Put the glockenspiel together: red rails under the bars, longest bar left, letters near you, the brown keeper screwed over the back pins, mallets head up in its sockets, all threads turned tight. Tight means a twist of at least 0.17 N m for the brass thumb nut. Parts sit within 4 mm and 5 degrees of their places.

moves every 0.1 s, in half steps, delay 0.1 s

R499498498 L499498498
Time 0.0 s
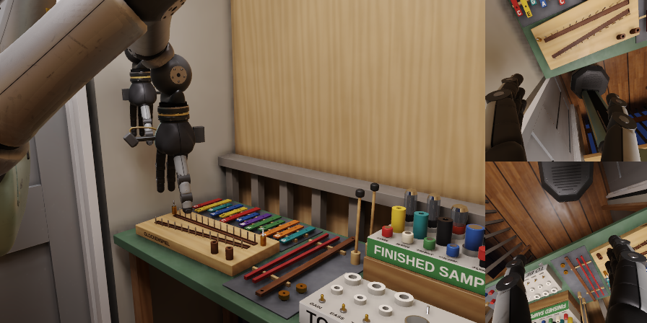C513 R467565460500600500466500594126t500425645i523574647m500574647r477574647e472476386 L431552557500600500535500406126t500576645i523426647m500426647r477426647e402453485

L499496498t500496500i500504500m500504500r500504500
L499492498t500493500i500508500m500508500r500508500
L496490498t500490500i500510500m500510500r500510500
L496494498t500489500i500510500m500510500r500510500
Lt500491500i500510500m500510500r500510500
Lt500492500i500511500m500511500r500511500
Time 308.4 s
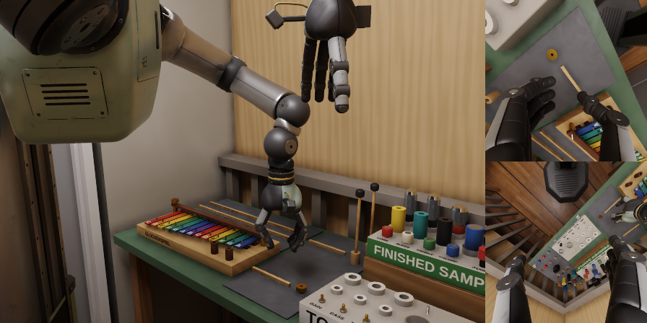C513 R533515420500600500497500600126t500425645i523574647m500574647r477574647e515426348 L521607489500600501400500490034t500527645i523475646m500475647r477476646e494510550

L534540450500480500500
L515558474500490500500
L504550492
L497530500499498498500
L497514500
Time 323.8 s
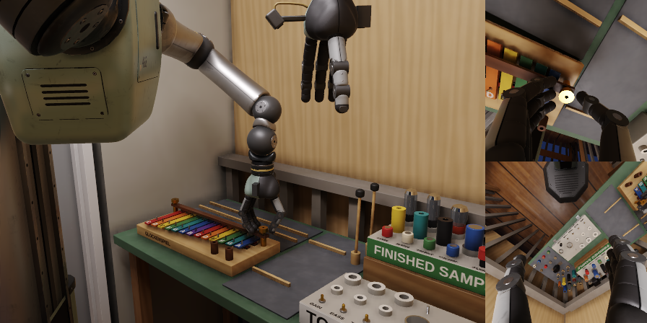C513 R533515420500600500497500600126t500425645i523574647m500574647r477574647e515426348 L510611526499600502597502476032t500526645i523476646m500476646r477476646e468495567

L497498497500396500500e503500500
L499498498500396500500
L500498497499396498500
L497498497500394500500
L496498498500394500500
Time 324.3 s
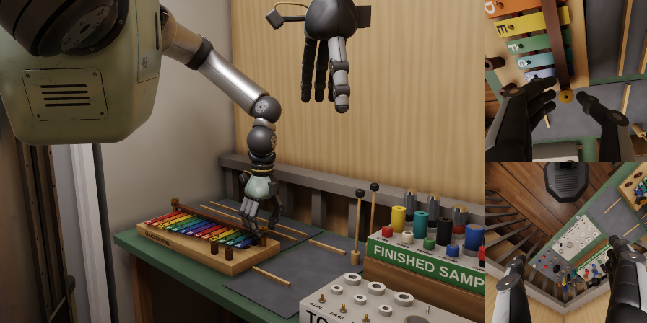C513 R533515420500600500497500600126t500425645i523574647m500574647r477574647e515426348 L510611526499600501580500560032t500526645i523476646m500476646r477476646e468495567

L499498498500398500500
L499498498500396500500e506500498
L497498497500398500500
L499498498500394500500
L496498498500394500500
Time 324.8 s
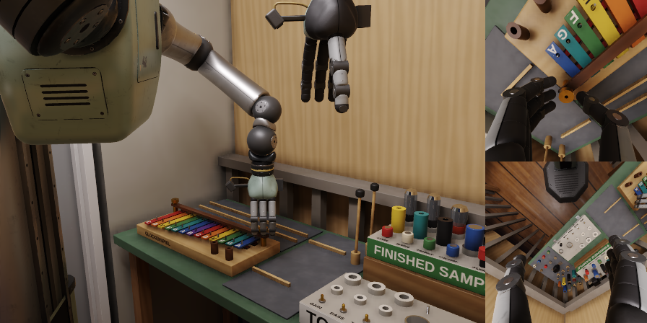C513 R533515420500600500497500600126t500425645i523574647m500574647r477574647e515426348 L510611526499600501495499600032t500526645i523476646m500476646r477476646e467496567

L499498498502396499500
L499498498500396500500
L497498497500396500500
L499498498500394500500e503498500
L497498497500396500500
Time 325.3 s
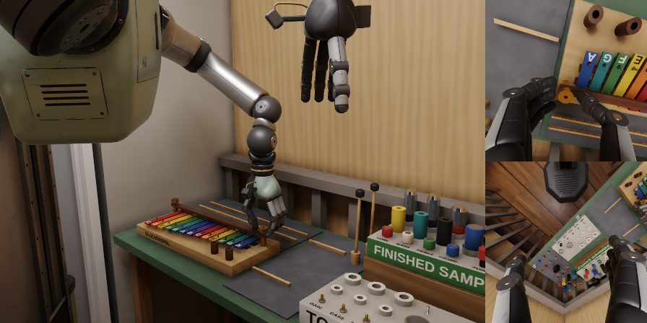C513 R533515420500600500497500600126t500425645i523574647m500574647r477574647e515426348 L510611526499600501413498550032t500526645i523476646m500476646r477476646e466497567

L499496498502396499500
L497498497500396500500
L499498498499396498500
L499498498500396500500
L497498497500402500500
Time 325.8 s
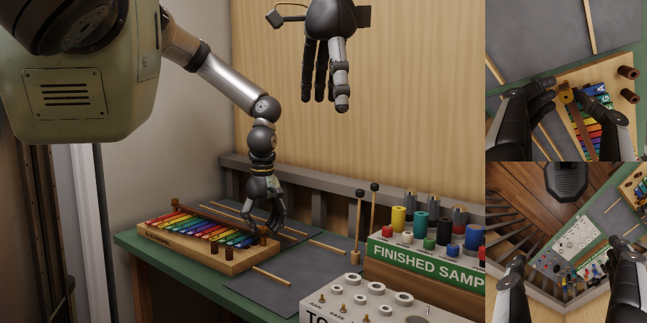C513 R533515420500600500497500600126t500425645i523574647m500574647r477574647e515426348 L510610526499600501411499455032t500526645i523476646m500476646r477476646e466497567

L497498497502440499500
L497498500502478499500
L499498498
hold
Lt500499500i500501500m500501500r500501500
Lt500495500i500505500m500505500r500504500
Lt500492500i500508500m500508500r500508500
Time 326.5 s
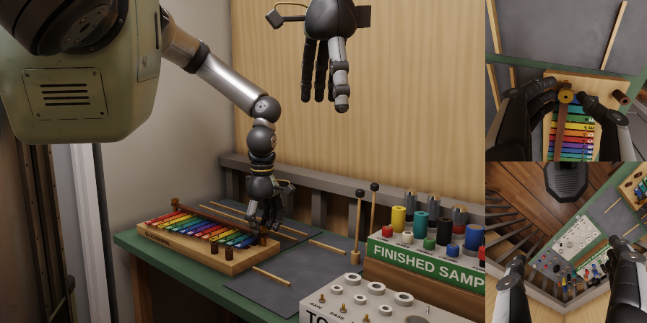C513 R533515420500600500497500600126t500425645i523574647m500574647r477574647e515426348 L510610526499600502433501426030t500525645i523477646m500477646r477477646e466498567

Lt500498500i500501500m500501500r500501500
Lt500491497i500504499m500504499r500504499
Lt500484493i500507497m500508497r500507497
L499498498500508500500t500479490i500511496m500512496r500510496
L499498498500544500500t500481492i500508497e507496499
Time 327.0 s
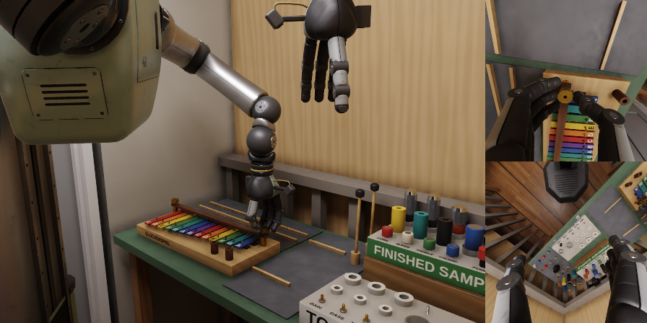C513 R533515420500600500497500600126t500425645i523574647m500574647r477574647e515426348 L510611526499600501432500427020t500518643i523485645m500480646r477485645e466498567

L500496500500582500500i500506499m500514496r500506499
L501496502500602500500t500483493m500516495
L503496500500604500500
L503496500500606500500t500483493i500502500m500518495r500502500
L504496499500606500500r500502500
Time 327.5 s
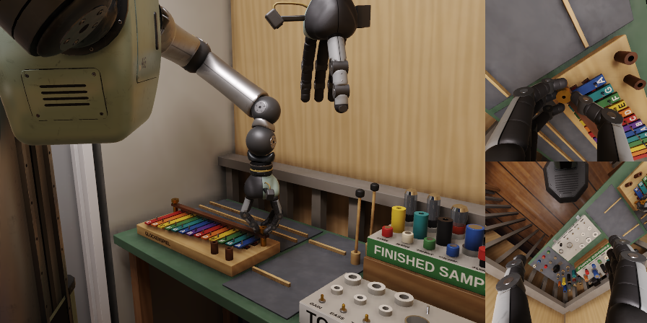C513 R533515420500600500497500600126t500425645i523574647m500574647r477574647e515426348 L509611526498600501400498497018t500515643i523492643m500479647r477492643e466497567

L503496497500606500500i500502500e507496499
L505496496499606498500m500519494
L503498495499606498500t500484493m500518494
L503498495500608500500t500485493i500499500
L502496493500608500500t500486495m500516495r500499501
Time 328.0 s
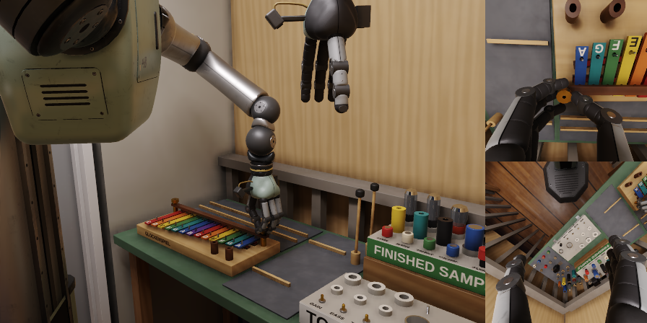C513 R533515420500600500497500600126t500425645i523574647m500574647r477574647e515426348 L510611527499600501452498587018t500516644i523494643m500480647r477494643e466497567

L499496493500606500500t500487495i500498501r500498501e509496498
L499498493500604500500m500515495
L499498493500606500500t500487495i500498501
L498498494500606500500t500488496m500514496r500499501
L496498493500606500500r500499501
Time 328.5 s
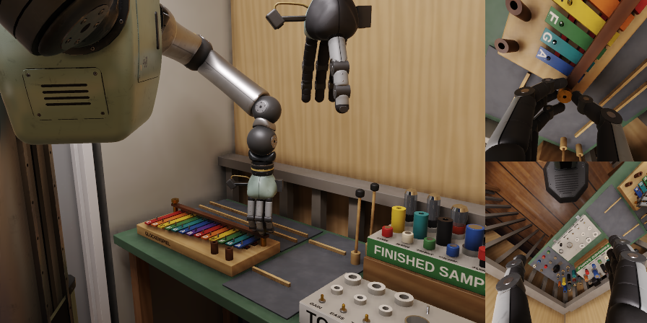C513 R533515420500600500497500600126t500425645i523574647m500574647r477574647e515426348 L510611527499600501537499593019t500517644i523492644m500480647r477492644e467496567

L496498493500606500500t500489496m500513496
L496498495500606500500i500498501m500512496r500499500e509496498
L496498495501608502500t500489496r500499500
L495498497501606502500t500490496r500498500
L495498497500604500500m500511496
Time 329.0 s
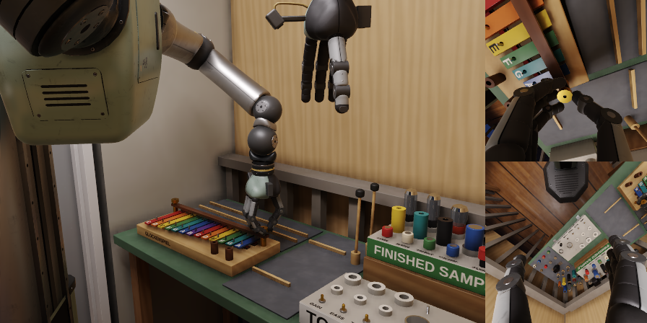C513 R533515420500600500497500600126t500425645i523574647m500574647r477574647e515426348 L511610526499600502598501520019t500517645i523490645m500480647r477491645e468495567

L495498497500606500500i500499500
L493498498500608500500
L494498500500604500500
L494498500500604500500e509492498
L494498500501606502500t500488496i500501500m500512497r500501500
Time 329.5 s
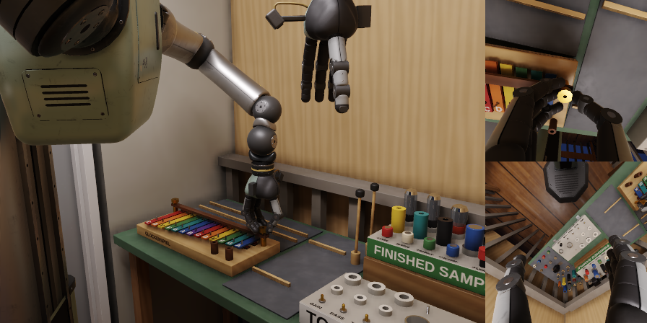C513 R533515420500600500497500600126t500425645i523574647m500574647r477574647e515426348 L510610526499600501571501429019t500517645i523489645m500481647r477489645e468495567

L496498501501604502500t500488495m500512496
L496498501500604500500m500513496
L496498501500604500500r500501500
L497498503502598499500t500489496
L497498503502562499500
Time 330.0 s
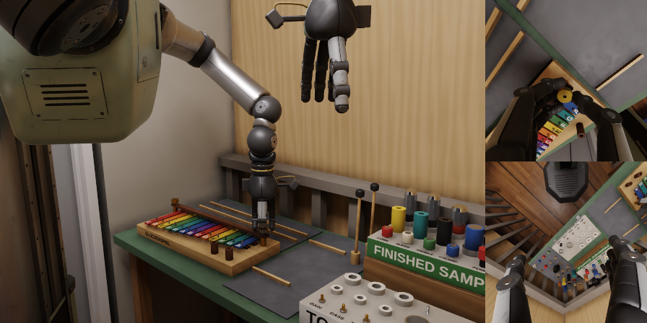C513 R533515420500600500497500600126t500425645i523574647m500574647r477574647e515426348 L510611526499600501481501402019t500517645i523490645m500480647r477491645e469494567

L498498501500522500500
Lt500490496m500512496r500499500
hold
Lt500493497m500509497
Lt500497499m500503499r500501500
L500498503t500501500m500499500r500501500
L500498503502500499500i500499500r500499500
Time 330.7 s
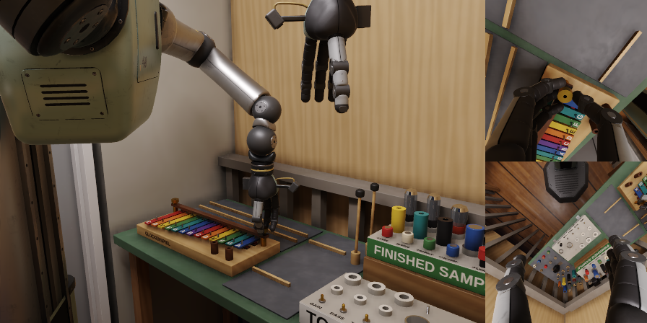C513 R533515420500600500497500600126t500425645i523574647m500574647r477574647e515426348 L510610526499600501463500407021t500519645i523490645m500480647r477491645e469494567

L498498501502492499500i500498500m500499500
L498500501502456499500t500500499m500498500r500498500
L498500501500416500500t500502499i500496500m500496500r500496500
L499498498500398500500t500505500i500490501m500494500r500490501
L499498498500394500500t500506499i500489501m500496499r500489501e504500499
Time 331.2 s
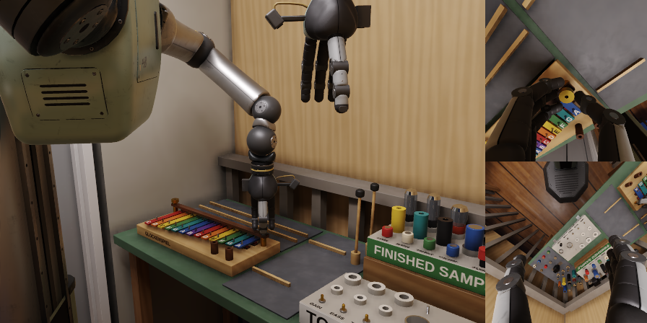C513 R533515420500600500497500600126t500425645i523574647m500574647r477574647e515426348 L510611526499600502505502400027t500522645i523487645m500477647r477488645e469494567

L499498498499396498500t500505500m500499500r500491502
L497498497500394497500t500502500i500495501m500501500
L496498495500394500500r500497501
L497498497500394500500t500499500i500498501
L499498498500394500500
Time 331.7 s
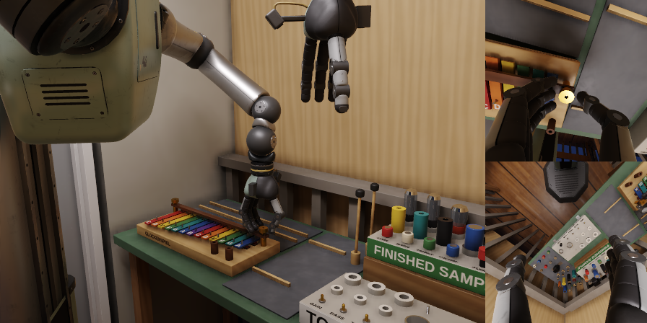C513 R533515420500600500497500600126t500425645i523574647m500574647r477574647e515426348 L510611526499600501587501450033t500526645i523477646m500475647r477477647e468495567

L499498498500396500500e506502498
L499498498499394498500
L500498497499394498500
L497498497500394500500
L497498497500394500500
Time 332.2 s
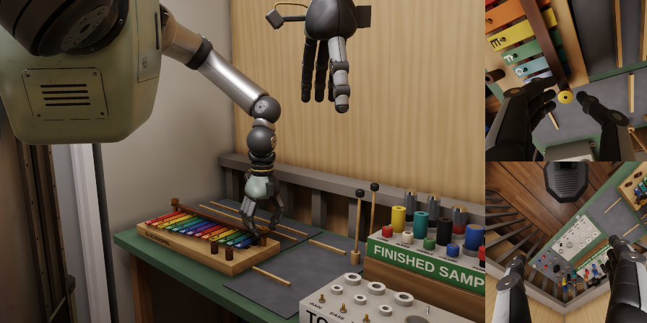C513 R533515420500600500497500600126t500425645i523574647m500574647r477574647e515426348 L510611526499600501589500545032t500526645i523476647m500476647r477477647e467495567

L497498497500394500500
L497498500500396500500e504498499
L499498498500396500500
L500498497499396498500
L497498497500396500500
